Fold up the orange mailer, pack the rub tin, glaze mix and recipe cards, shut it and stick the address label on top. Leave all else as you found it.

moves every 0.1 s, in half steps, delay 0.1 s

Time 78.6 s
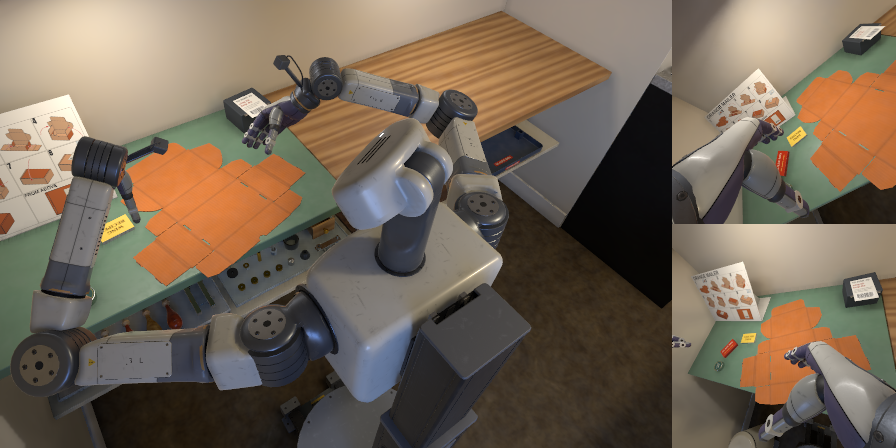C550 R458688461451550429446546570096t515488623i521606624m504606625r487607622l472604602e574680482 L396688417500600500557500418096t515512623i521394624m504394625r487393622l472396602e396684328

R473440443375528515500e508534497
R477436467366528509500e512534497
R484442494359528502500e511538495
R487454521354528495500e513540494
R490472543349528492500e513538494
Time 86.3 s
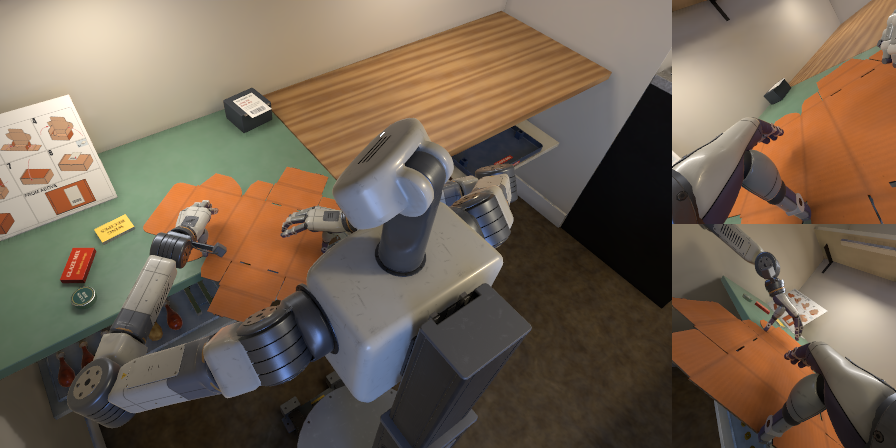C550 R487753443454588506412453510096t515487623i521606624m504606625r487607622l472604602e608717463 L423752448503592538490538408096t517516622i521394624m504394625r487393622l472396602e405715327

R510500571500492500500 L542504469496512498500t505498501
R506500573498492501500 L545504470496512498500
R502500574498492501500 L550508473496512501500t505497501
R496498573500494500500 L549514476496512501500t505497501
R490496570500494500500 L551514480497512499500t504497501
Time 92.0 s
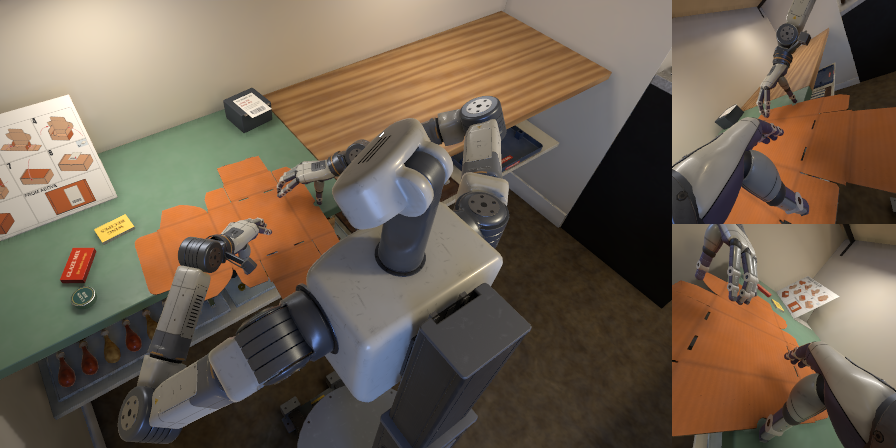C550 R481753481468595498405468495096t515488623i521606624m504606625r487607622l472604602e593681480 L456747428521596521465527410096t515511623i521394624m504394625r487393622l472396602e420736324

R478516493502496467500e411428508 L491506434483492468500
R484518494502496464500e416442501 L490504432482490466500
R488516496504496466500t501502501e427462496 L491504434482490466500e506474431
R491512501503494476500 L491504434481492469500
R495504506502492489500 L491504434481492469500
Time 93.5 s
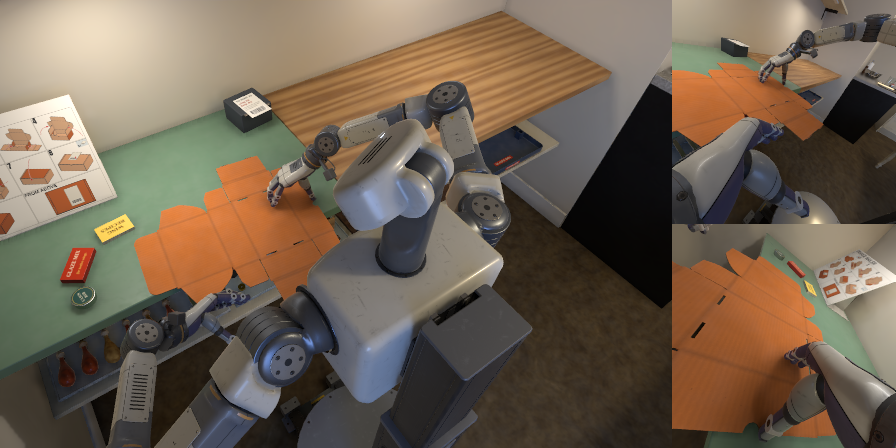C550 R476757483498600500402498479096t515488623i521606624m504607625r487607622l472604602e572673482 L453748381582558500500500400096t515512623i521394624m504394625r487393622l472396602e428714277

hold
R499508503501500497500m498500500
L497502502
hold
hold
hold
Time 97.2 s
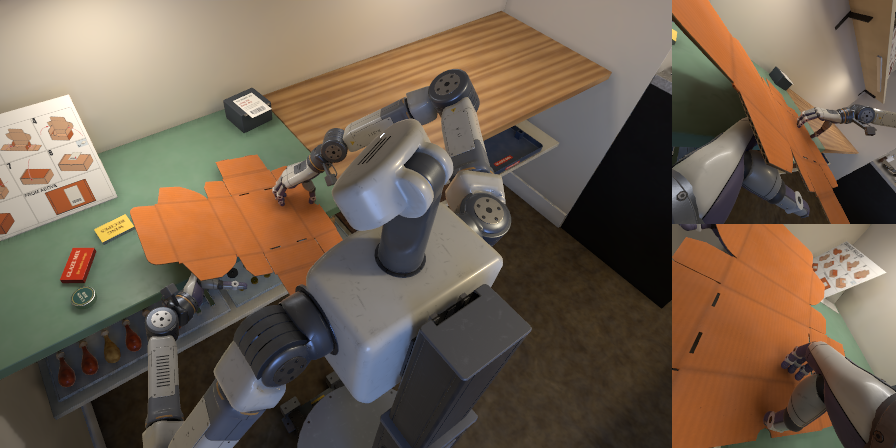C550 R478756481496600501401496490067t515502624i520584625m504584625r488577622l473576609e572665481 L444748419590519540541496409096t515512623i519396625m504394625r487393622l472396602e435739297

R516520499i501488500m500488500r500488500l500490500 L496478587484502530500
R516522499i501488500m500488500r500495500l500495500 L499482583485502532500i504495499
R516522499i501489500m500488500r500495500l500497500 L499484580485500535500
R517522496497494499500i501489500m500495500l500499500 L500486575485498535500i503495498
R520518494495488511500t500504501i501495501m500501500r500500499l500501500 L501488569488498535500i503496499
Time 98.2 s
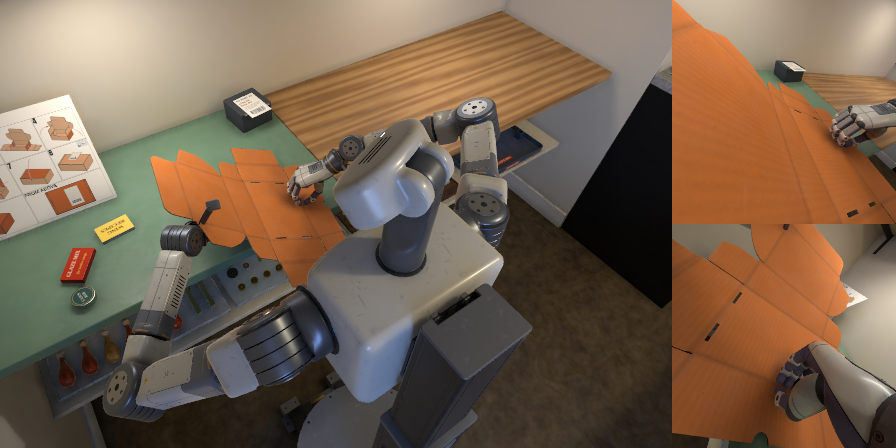C550 R483755480475597493406475478000t517543617i521553620m504554622r488564621l472565609e590682480 L445743450567568531545497411096t515512623i523392623m504394625r487393622l472396602e413729332

R518498505493496536500t502515493 L516502513494496519500
R518500505495502535500t502513494i500488496m500501500 L520504511494496519500i499501500
R516502506496508534500t499485507i502509503m500511504 L520506511495496518500
R516502506496514534500 L518506512495496518500
R514504507495518532500 L521506513495498518500
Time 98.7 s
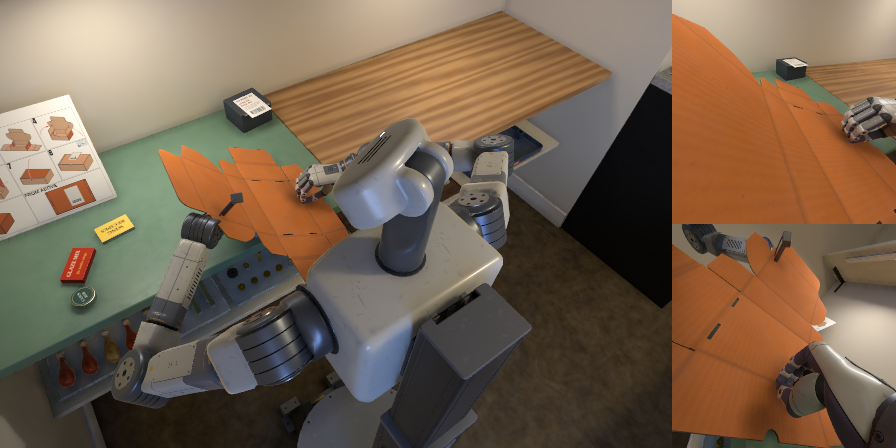C550 R486754480447584489418446481000t515543620i520557624m504557623r488563622l472565609e604702472 L449745453553579530548501412096t515512623i521395624m504394625r487393622l472396602e415730339

R516508506496518529500t499488504i501503501 L521508513495498518500
R516510506498520528500t499489503 L518510512494498516500
R513510505496522527500t499489503 L520514511493500514500
R512512504496520527500t499489502 L520518511493500514500
R512512504497516521500t499488502 L520522511493500514500
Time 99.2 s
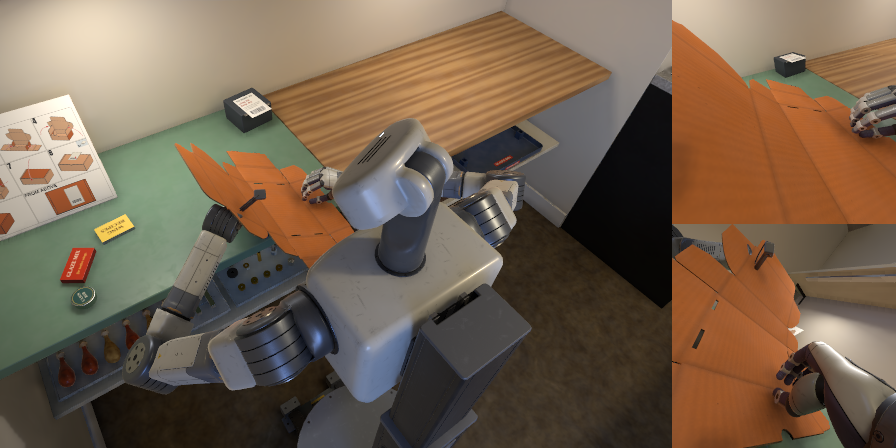C550 R488754481426567497433426497013t516535624i521562625m504562625r488563622l472565609e613718460 L454748456540588526549503413096t515512623i521395624m504394625r487393622l472396602e417732347

R511512505t499489502 L513526508495500511500
R508512504t499489502 L509530506496500508500
L505532504496500505500
R504510502 L505524504497500502500
Rt499489502 L502512503498500501500
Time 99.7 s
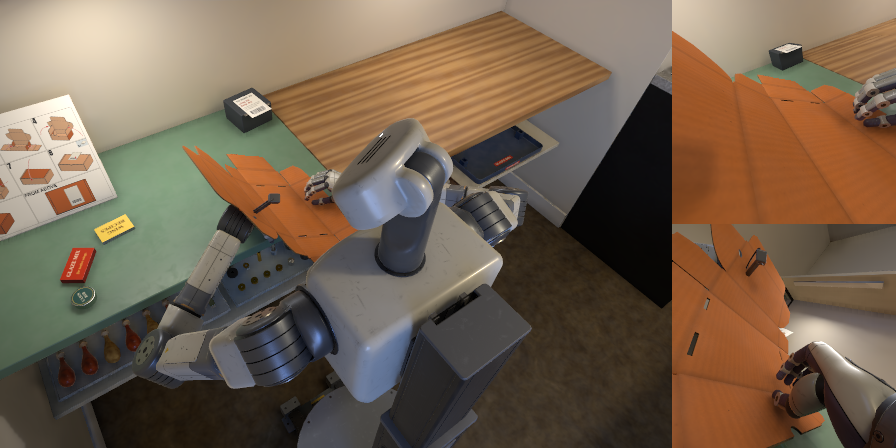C550 R490754482421562500438421500015t515533624i521562625m504562625r488563622l472565609e615726453 L456755457533592522549504413096t515512623i521395624m504394625r487393622l472396602e420734351

hold
hold
Rt500488502
Rt500487502
hold
hold
hold
Rt500486502
hold
hold
Rt500485503
hold
hold
Rt500485502
Rt500484502
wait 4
Rt499483501
hold
hold
hold
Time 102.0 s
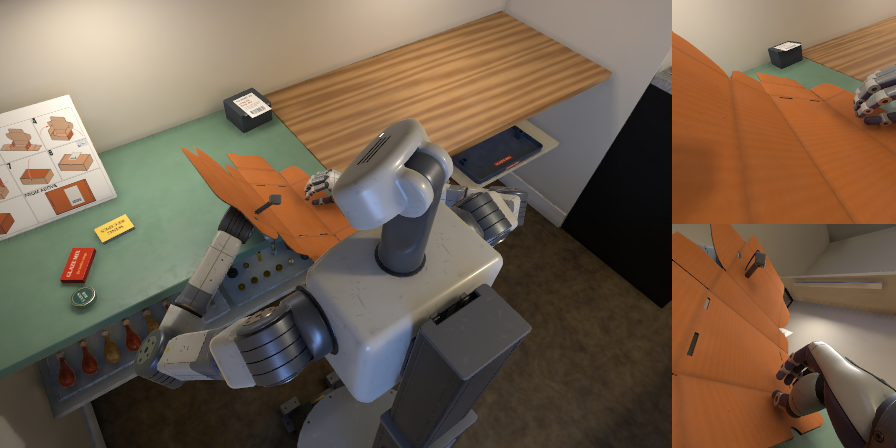C550 R490754482421561500439421500016t515532624i521562625m504562625r488563622l472565609e615726453 L456755458533592522549503413096t515512623i521395624m504394625r487393622l472396602e420734351

hold
hold
L501502502
hold
hold
hold
hold
hold
hold
hold
Rt500483503
hold
hold
hold
Rt500483502
hold
hold
hold
hold
Rt500483501
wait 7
Rt500484502
hold
hold
hold
Rt500485502
hold
hold
hold
hold
hold
hold
Rt500486502
hold
hold
hold
hold
hold
Rt500486503
hold
hold
Rt500486502
hold
hold
hold
Rt499485501
hold
hold
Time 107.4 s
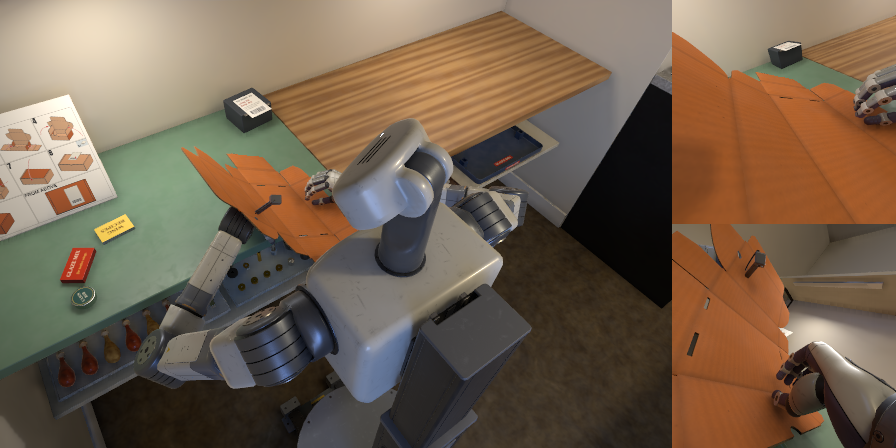C550 R490754482421561500439421500015t515532624i521562625m504562625r488563622l472565609e615726453 L456756458533592522549503413096t515512623i521395624m504394625r487393622l472396602e421734351

hold
hold
hold
hold
Rt500485502
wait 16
Rt500486503
hold
hold
Rt500485502
hold
hold
hold
hold
hold
Rt500484501
hold
hold
hold
hold
hold
hold
hold
Rt500485502
hold
hold
Rt500486502
hold
hold
hold
hold
hold
hold
hold
Rt500486503
hold
hold
hold
hold
Rt499486502
hold
hold
Rt499485501
hold
hold
hold
hold
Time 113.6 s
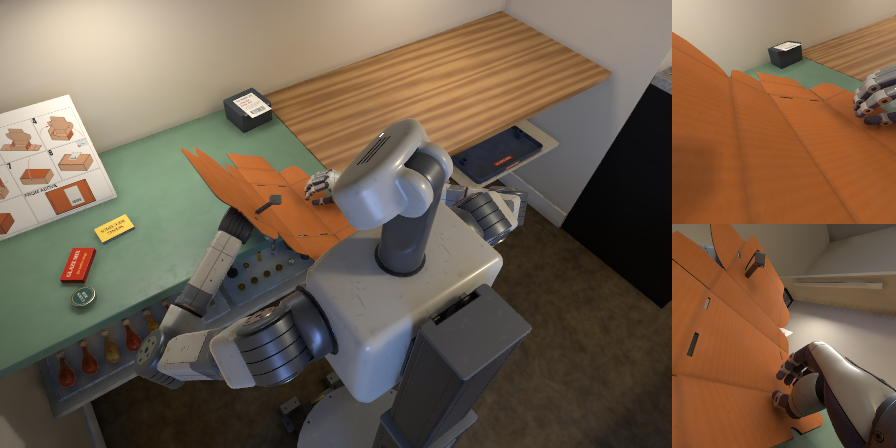C550 R490754481421561500439421500016t515532624i521562625m504562625r488563622l472565609e615726453 L456756458533592522549503413096t515512623i521395624m504394625r487393622l472396602e421734351

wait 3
R499510503t499475501i500509500m500510500r500510500l500510500 L492496481505494489500
R499508503t500460498i500521500m500520500r500517500l500520500 L486492461511490478500
R498506501t500444493i500531500m500525501r500525501l499527498 L482492449514488471500
R498508501t500434485i500531500m500530502r500529500l499526494 L484492445513490469500
R502516503t501436481m500525500l500519493 L490492446514494467500
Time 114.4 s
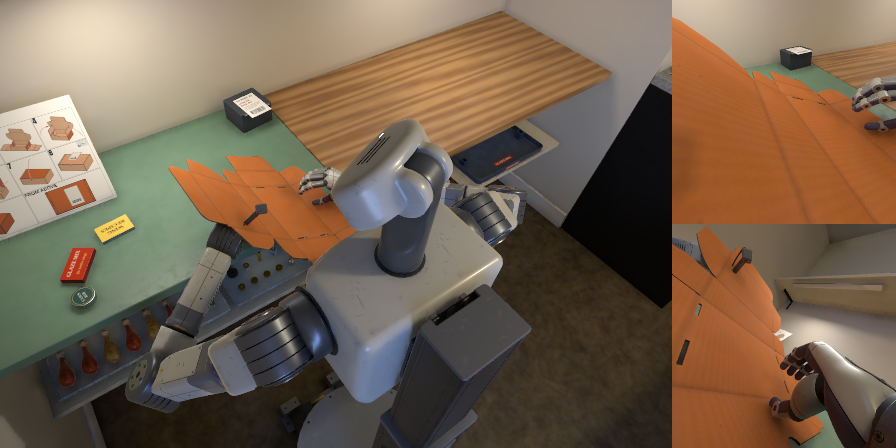C550 R488752481421561500439421500053t515519625i521589626m504585626r487585623l472590609e615725454 L454754449545583532556502417096t515512623i521395624m504394625r487393622l472396602e419736340

R506524505t502441480i500510498m500516499r500514498 L496492447514500467500e486480408
R505530507499498491500t505444478i500504498r500509499 L500492447514504467500e482470410
R502532506500494486500t505445478 L503492447514508467500
R503532505502492484500t506446478i500504499 L504494449515508468500
R505532504500492483500t506447478 L504494449515508468500
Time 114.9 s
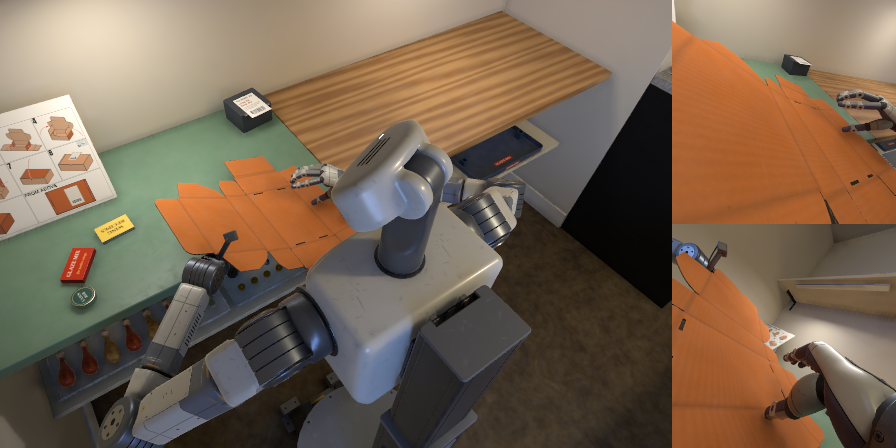C550 R486749481423563498437423497080t515509627i521602625m504606626r487607622l472604602e613722457 L454750434568561540553496415096t515512623i521395624m504394625r487393622l472396602e416730316

R503530505500492483500t506448478 L508496451515508468500
R503530505502492484500 L510500454516506470500e488452450
R505530504500494486500t506450478 L512506460515504473500e507480457
R507530503500494486500t506451478 L515510468513502477500
R507530503501492487500 L519510470514500478500
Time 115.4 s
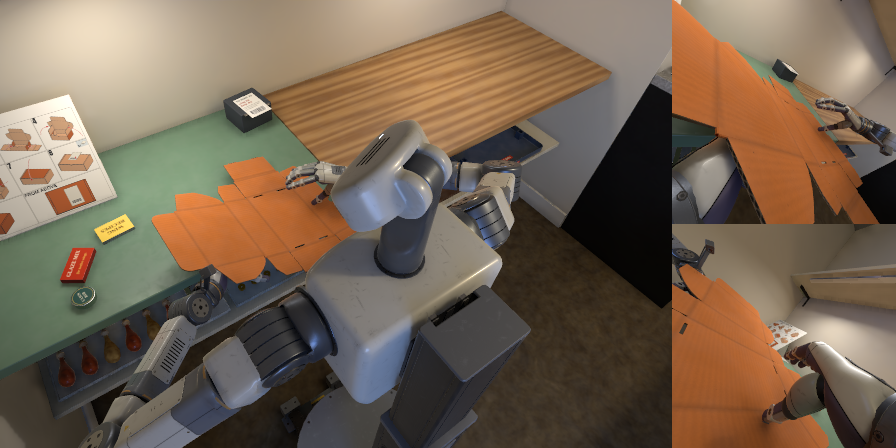C550 R485749481430571493429430491087t517504627i521606624m504606626r487607622l472604602e610714464 L457749421583535543547495412096t515512623i521395624m504394625r487393622l472396602e414719300

R506530501500492486500 L522510465518502476500
R503530501500492486500 L524514457520502472500
R503530501502490484500 L517532457520496472500e625572453
R503530501502490484500t504459479 L507552461518490476500
R501530502501490487500t503461479 L500560468514486481500
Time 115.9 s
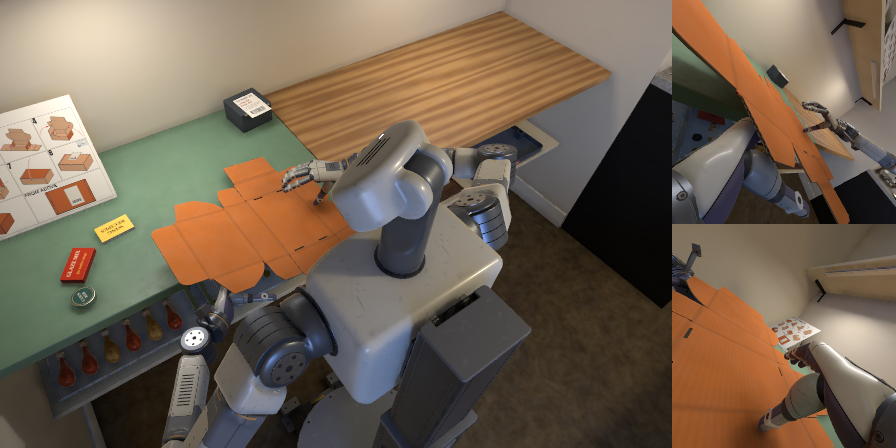C550 R483749480440579489423439484096t519494625i521606624m504606626r487607622l472604602e606707470 L461754410587507548548499412096t515512623i521394624m504394625r487393622l472396602e439736287

R501528502501490487500t501465480 L498560475511486485500
R502514503502490482500t499469482 L499540488508492490500
R502500506506488477500t497476485 L502516499
R497490514509488474500t497493495 L499502503500500500500
R500492517511488470500t497500500
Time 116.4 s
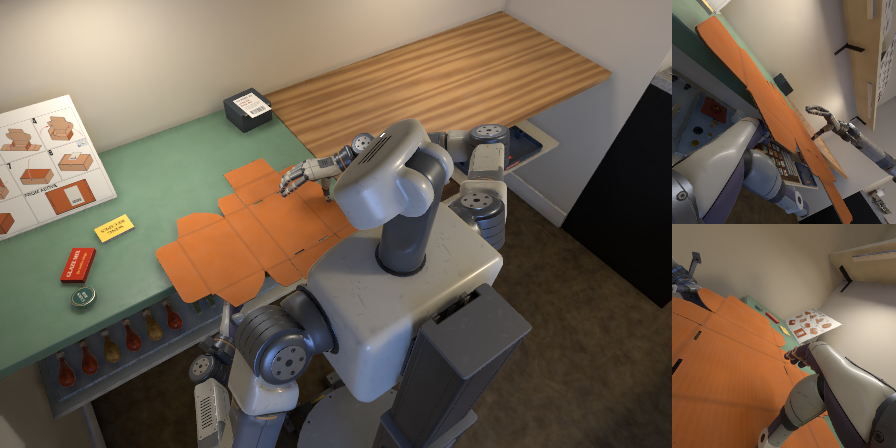C550 R483749481456589487415454474096t520465611i521606624m504606626r487607622l472604602e600697475 L461763406583495555555500417096t515512623i521394624m504394625r487393622l472396602e460745285

R505500521512488468500t496506504
R507510522512488468500t497517510
R503524515512488468500t498519510
R495534503512488468500t499515507
R489536495513490469500t500508503
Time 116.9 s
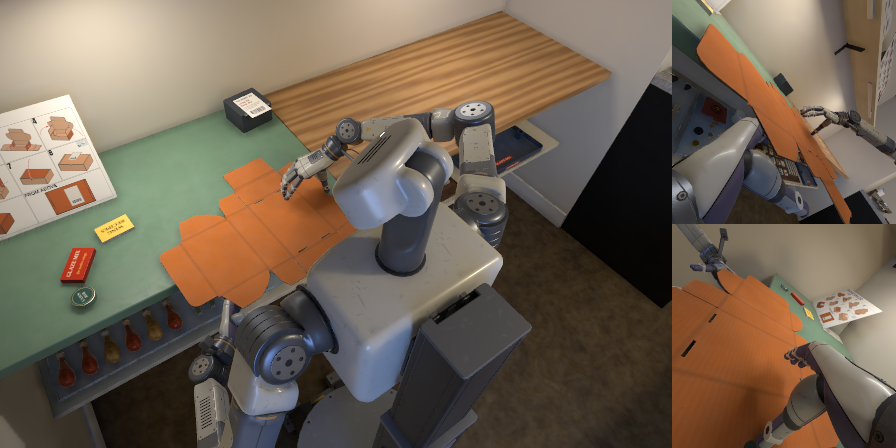C550 R485753485485599493409484461096t515482621i521606624m504606626r487607622l472604602e589684480 L461763406583495555555500417096t515512623i521394624m504394625r487393622l472396602e460745285

R490534492514492474500t500506502
R494522495509494484500
R499512498503498493500t500505502
hold
R502512499t500504501
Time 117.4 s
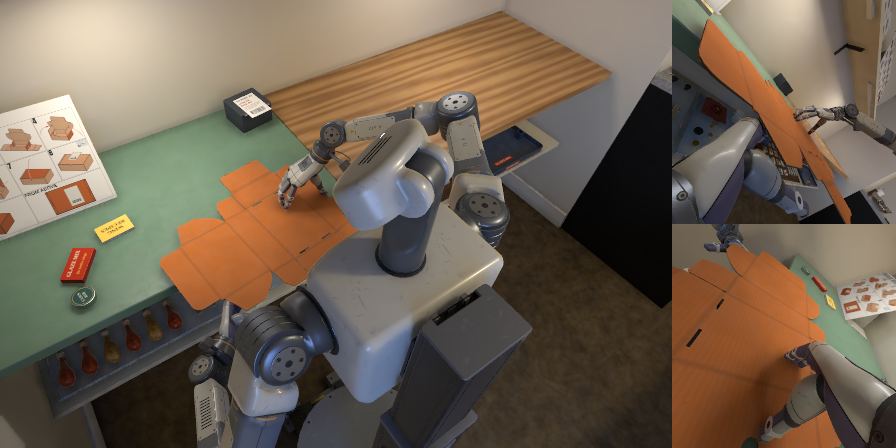C550 R484757484501600501410501456096t515487623i521606624m504607625r487607622l472604602e578680482 L461763405583495555555500417096t515512623i521394624m504394625r487393622l472396602e460745285

hold
hold
Rt501503501
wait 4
Rt501502501m500499502
hold
Rt501502500m501498502
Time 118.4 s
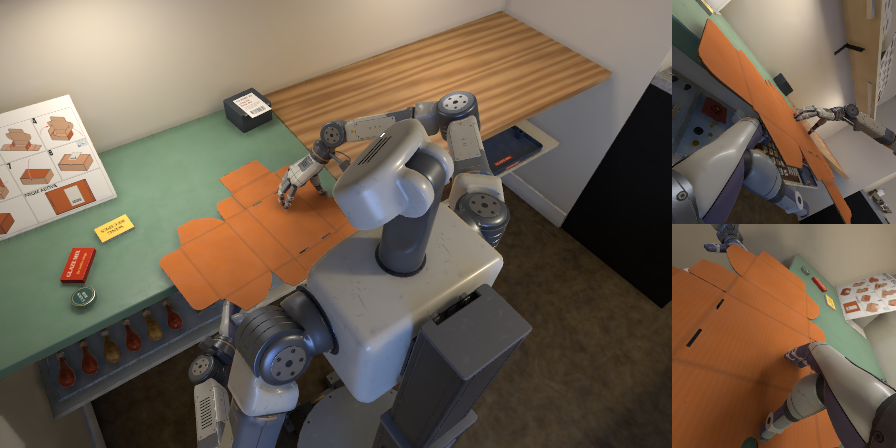C550 R484757484500600501410501456096t515488623i521606624m504607625r487607622l472604602e578680482 L461763406583495555555500417096t515512623i521394624m504394625r487393622l472396602e460745285

Rt500501499
Rt500500499
Rt501500500
Rt502500501
Rt500501501m500499500
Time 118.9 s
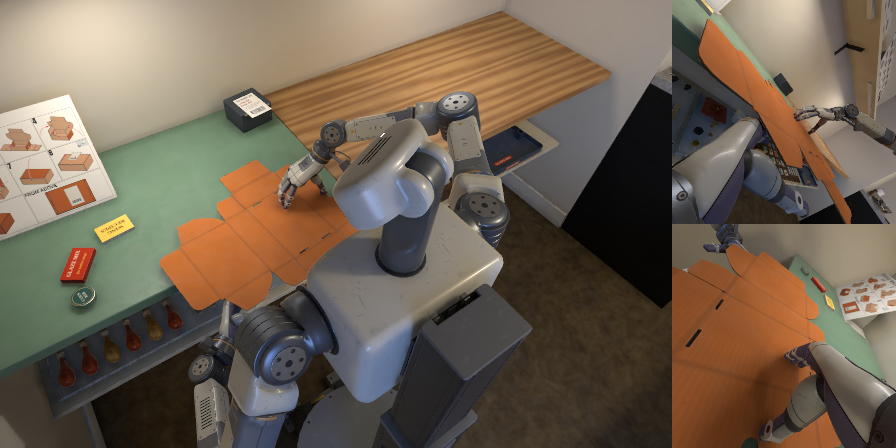C550 R484756484500600501410500457096t516488622i521606624m504606626r487607622l472604602e578680482 L461763406583495555555500417096t515512623i521394624m504394625r487393622l472396602e460745285

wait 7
Rt499501500
hold
Rt499502500
Rt500502501
Rt500503501m501499501
hold
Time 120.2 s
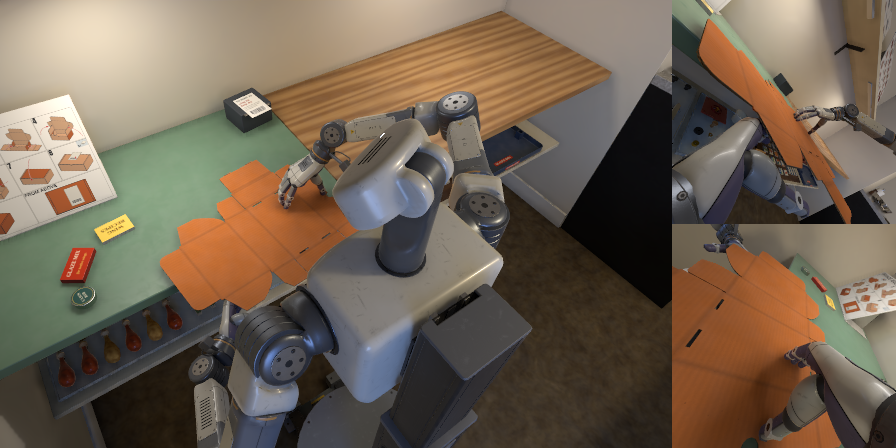C550 R484757484500600501410500457096t515488623i521606624m504606625r487607622l472604602e578680482 L461763406583495555555500417096t515512623i521394624m504394625r487393622l472396602e460745285

Rt500503501
Rt500503501
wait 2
Rt500503500
Rm501498501
hold
Rt500503501
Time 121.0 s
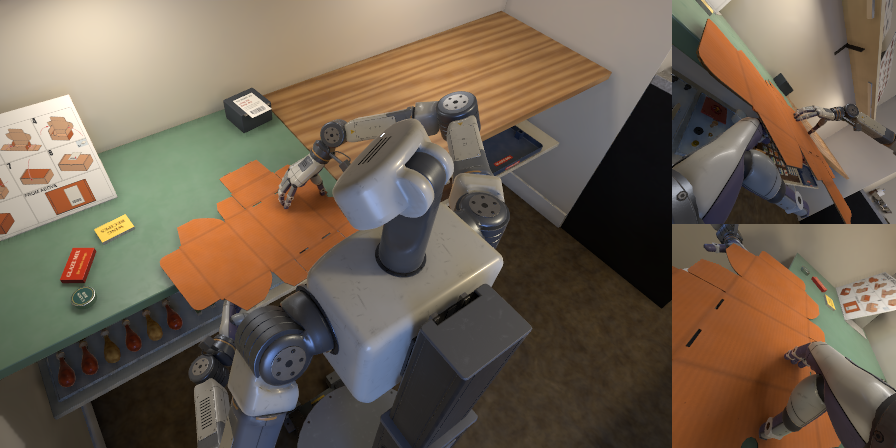C550 R484757484500600501410501457096t516490623i521606624m504607625r487607622l472604602e578680482 L461763406583495555555500417096t515512623i521394624m504394625r487393622l472396602e460745285

hold
Rt500503500
Rt499502500
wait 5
Rt500502500
Rm500498502
hold
hold
hold
hold
R502514499
Rm501498500
hold
hold
hold
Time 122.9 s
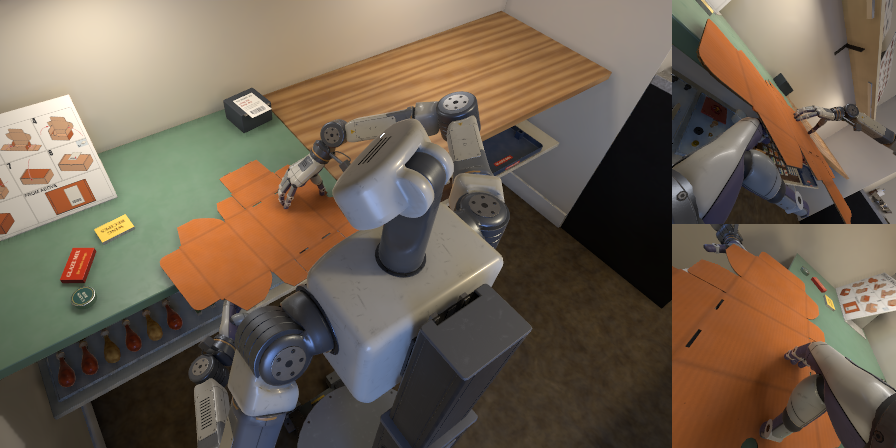C550 R484757484500600500410500457096t515491622i521606624m504606625r487607622l472604602e578680482 L461763406583495555555500417096t515512623i521394624m504394625r487393622l472396602e460745285

hold
hold
hold
hold
hold
hold
Rm500498501
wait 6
Le517508503
Rm501498502 L499500503e537516508
Le548520513
Rt501501501 Le550520517
hold
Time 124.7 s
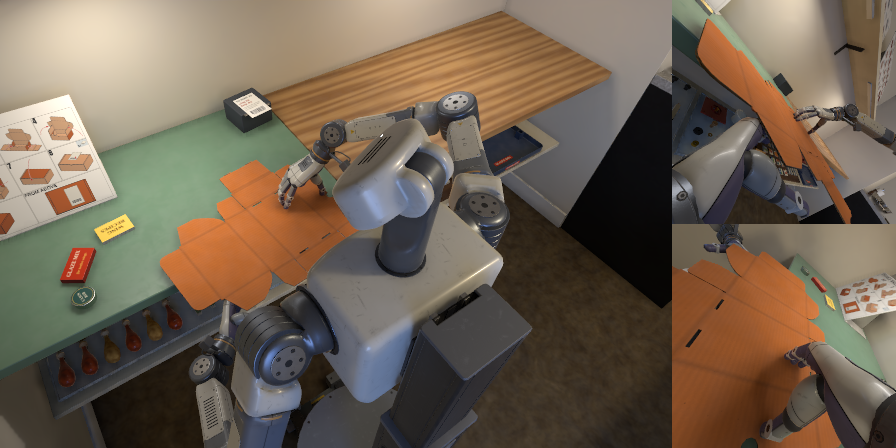C550 R484757484500600501410500456096t515491622i521606624m504606626r487607622l472604602e578680482 L461763406583495555555501417096t515512623i521394624m504394625r487393622l472396602e466747287

Le515506504
L498502501
Rm500499500
hold
hold
hold
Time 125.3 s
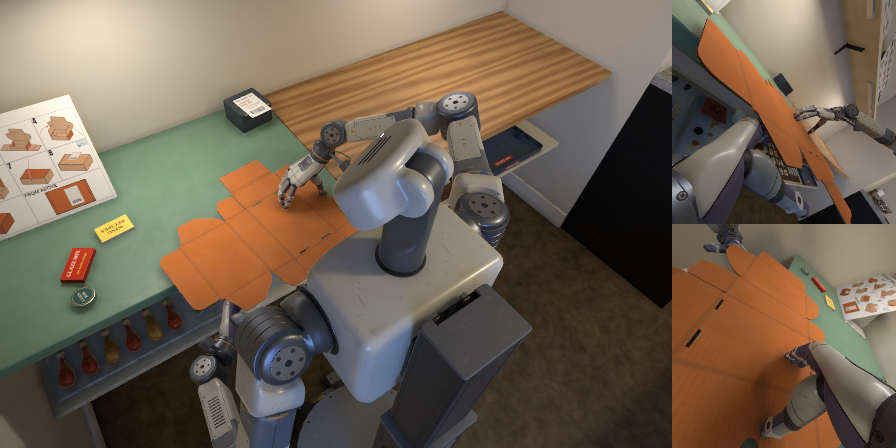C550 R484757484500600501410500456096t516491623i521606624m504606625r487607622l472604602e578680482 L461763406583495555555500417096t515512623i521394624m504394625r487393622l472396602e470749288

hold
Rm501499501 L528494498498492501500
L552482498497486502500
Rt500501500 L544460508495494506500
L519440521491506511500
L505438540485514517500
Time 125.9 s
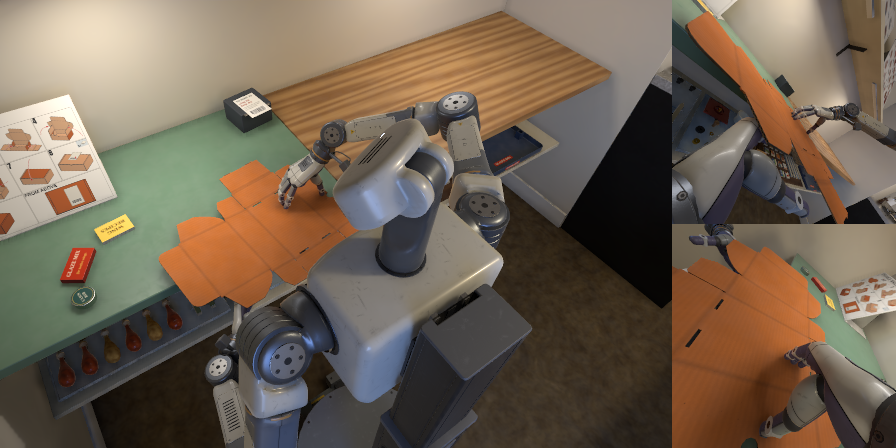C550 R484757484500600501410500456096t515491623i521606624m504607625r487607622l472604602e578680482 L468759406580499560560500420096t515512623i520394624m504394625r487393622l472396602e475747284

L501446555482514520500
L496458565482508520500i503499500
L490468570483502521500
Rt500497500m500501501 L484474569485500520500i504497499
Rm500502501 L483482565485498517500i504496499
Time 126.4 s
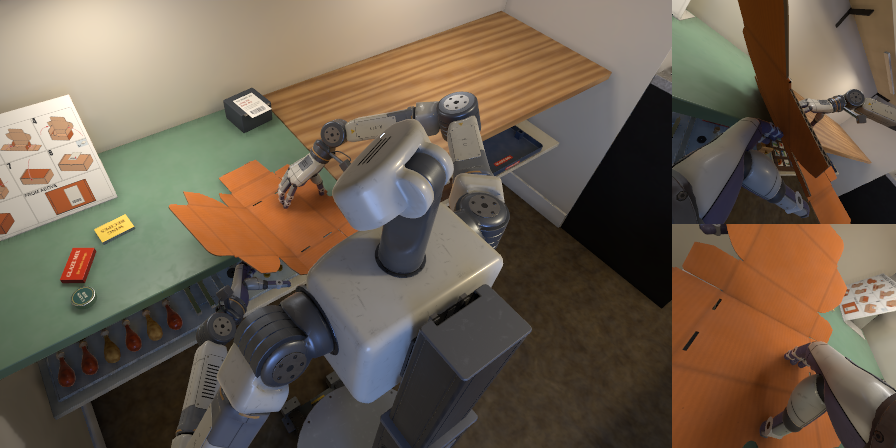C550 R484756484500600500410500457096t515491623i521606624m505605625r487607622l472604602e579680482 L468747419583522551553496415096t515512623i519398625m504394625r487393622l472396602e439739292

Rt500497499 L490492543491498511500
Rm500503501 L496498519496500505500i504498499
Rt500497498 Li503499500
Rm500503501 Li503500500
Rt501499499m500504500 Li503501501
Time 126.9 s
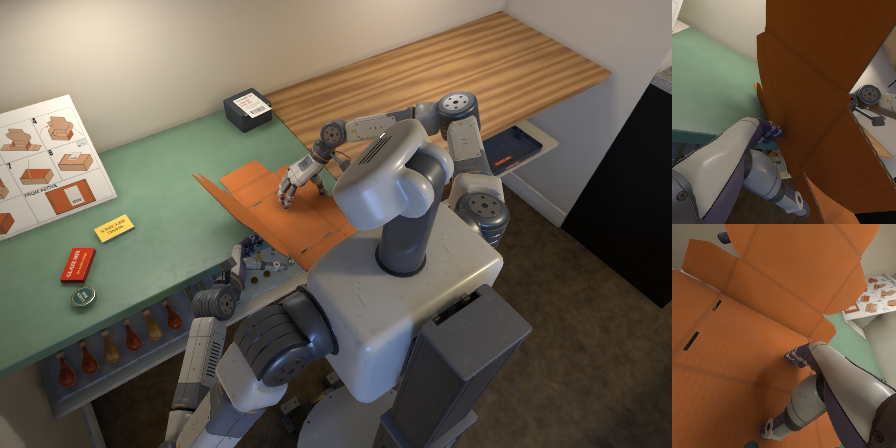C550 R484756484500600501410500456096t515489623i521606624m504605626r487607622l472604602e578680482 L466745427580533550554495416096t515512623i521398625m504394625r487393622l472396602e437743301

Rt501502501 Li503502501
Rt501504502 Li502503501
Rt501504502 Li502504501
Rm499504500
Rt501502500 Li502502501
